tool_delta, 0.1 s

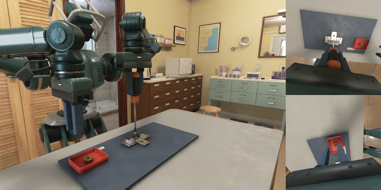R -167 155 388, 0 100 0, -75 0 67, 26. L -27 93 546, 1 100 -1, -76 0 -65, 29. Base. Camera 279, 0 19 98, 100 0 0

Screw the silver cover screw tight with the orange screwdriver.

R500500501 L501499500500500443471 B500500500
